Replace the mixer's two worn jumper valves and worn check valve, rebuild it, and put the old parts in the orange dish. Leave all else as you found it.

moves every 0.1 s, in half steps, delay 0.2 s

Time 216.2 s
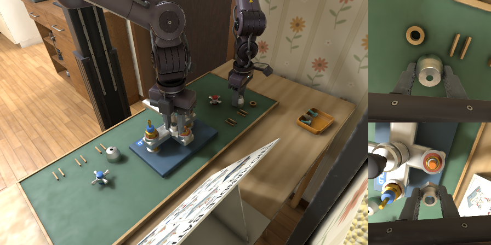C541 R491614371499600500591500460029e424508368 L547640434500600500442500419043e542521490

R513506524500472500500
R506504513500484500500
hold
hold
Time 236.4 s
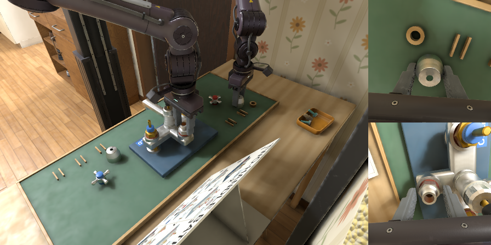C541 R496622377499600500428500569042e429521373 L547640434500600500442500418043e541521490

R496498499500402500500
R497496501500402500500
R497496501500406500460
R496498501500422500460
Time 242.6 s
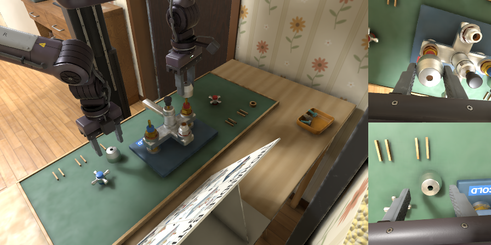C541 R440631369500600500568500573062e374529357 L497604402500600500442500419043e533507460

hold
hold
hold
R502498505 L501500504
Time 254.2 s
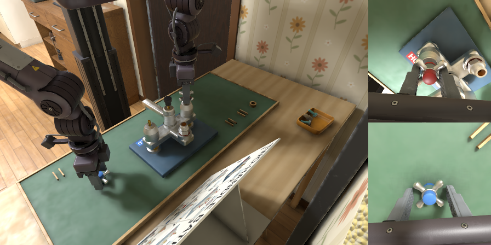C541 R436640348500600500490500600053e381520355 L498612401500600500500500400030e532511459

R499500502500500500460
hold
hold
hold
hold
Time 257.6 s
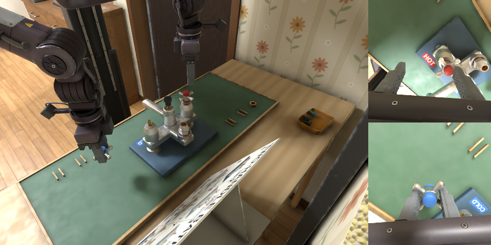C541 R444619354500600500493500600030e380511354 L503598414500600500499500400080e537501470

R564452554500504500500 L527494567
R561462551500504500500 L522496559
R556474547502504501500 L517498548
R549482541 L514498539
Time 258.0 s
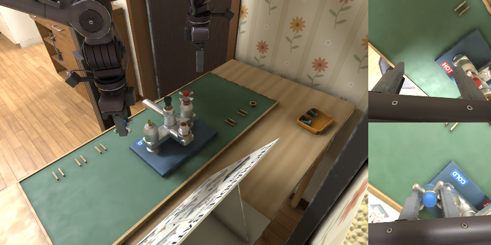C541 R456608363500600499495501600030e390507354 L509596428500600500499500400080e542499488

R542490536501502498500 L510498531
R531500528 L505498521
R521510520500502500500
R511510510
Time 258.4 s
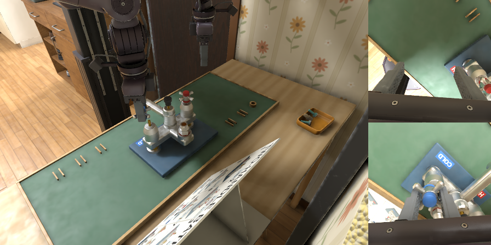C541 R469604373500600500498500600030e402507357 L513596438500600500499500400080e543500499

hold
hold
hold
hold
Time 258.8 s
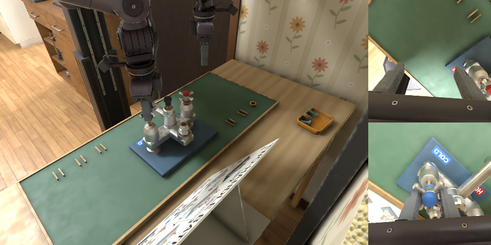C541 R472606375500600500498500600030e406509358 L513596438500600500499500400080e543500500

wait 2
R494500498
hold
L496498501
hold
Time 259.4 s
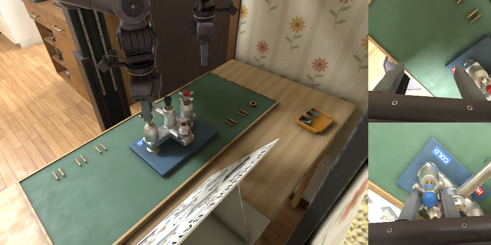C541 R471606375500600500498500600030e405509358 L513596438500600500499500400080e543500500

hold
R497514501
R497528501e511512504
R497526501e511510504
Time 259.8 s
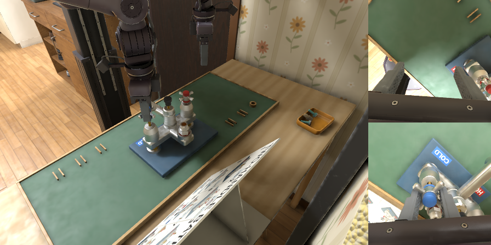C541 R471606375500600500498500600030e405509358 L513596438500600500499500400080e543500500

R497518501e503508503
R497508501e506508502
Re504502501
hold
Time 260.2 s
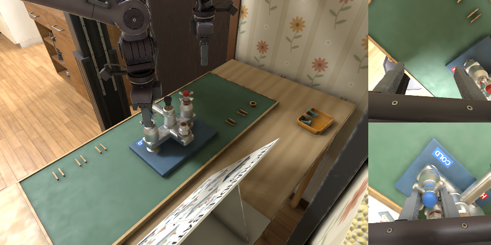C541 R471611375499600500498500600030e406511359 L513596438500600500499500400080e543500500

hold
R497508501
R497514501
R497520501
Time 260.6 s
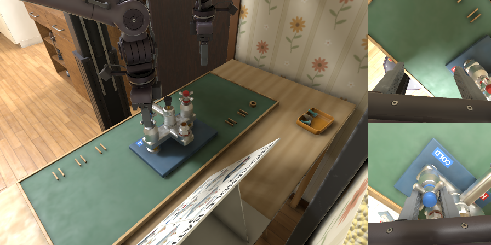C541 R471612375500600500498500600030e406511359 L513596438500600500499500400080e543500500

R497524501
hold
hold
R496514501
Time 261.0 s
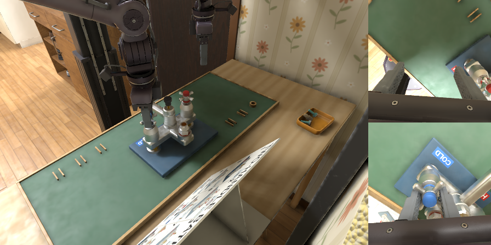C541 R471612375500600500498500600030e407511359 L513596438500600500499500400080e543500500

R496504501
R497498501
R497492501
hold
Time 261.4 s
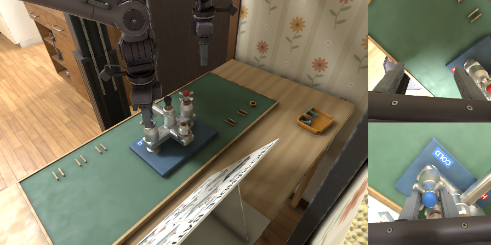C541 R471612375500600500498500600030e407511359 L513596438500600500499500400080e543500500

hold
R497492501500502500522
hold
hold
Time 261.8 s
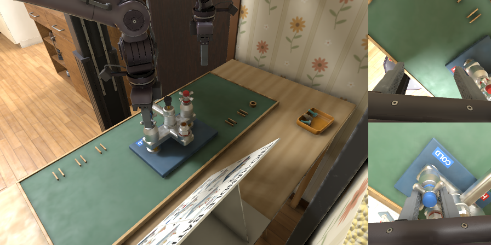C541 R471612375500600500498500600030e406511359 L513596438500600500499500400080e543500500

hold
hold
hold
R496490501
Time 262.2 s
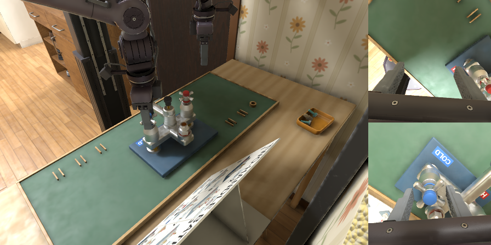C541 R471611375500600500499500600052e406511359 L513596438500600500499500400080e543500500

R496470501
R490452499500500500528
R474446495e477450492
R452452492e463444491
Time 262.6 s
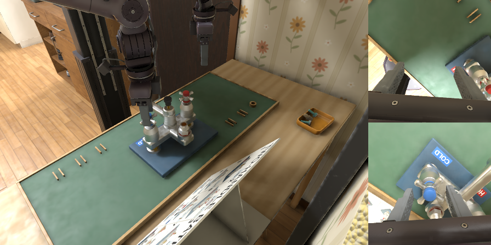C541 R471608375500600500499500600052e406509358 L513596438500600500499500400080e543500500

R434466488 Le499496491
R427480485
R431488484
R439494487
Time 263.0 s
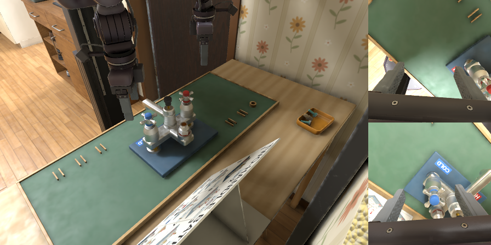C541 R460597373500600500499500600080e396500356 L513596438500600500499500400080e543500500

R448494490
R458496494
R468496495
R478498496
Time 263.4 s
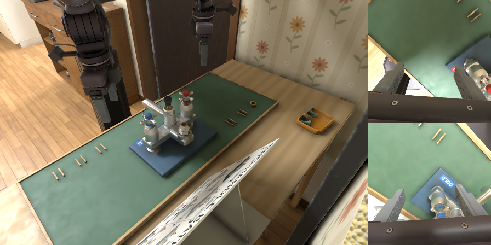C541 R447596370500600500499500600080e382499354 L513596438500600500499500400080e543500500

hold
hold
hold
hold
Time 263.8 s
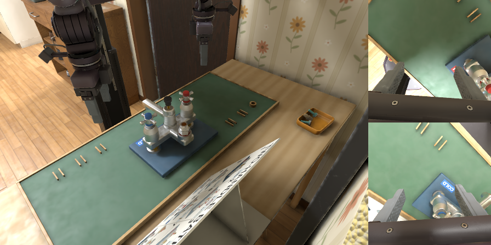C541 R444596369500600500499500600080e378499354 L513596438500600500499500400080e543500500

R497498501
hold
hold
hold
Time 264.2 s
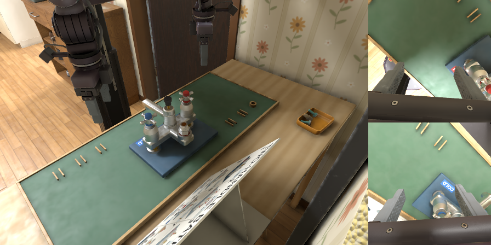C541 R444596369500600500499500600080e378499354 L513596438500600500499500400080e543500500

hold
hold
hold
hold
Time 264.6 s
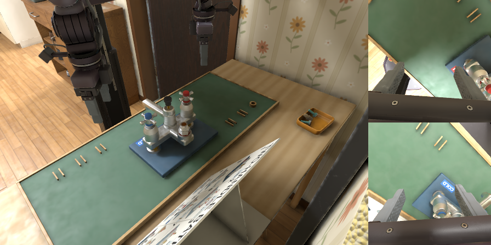C541 R444596369500600500499500600080e378499354 L513596438500600500499500400080e543500500

done
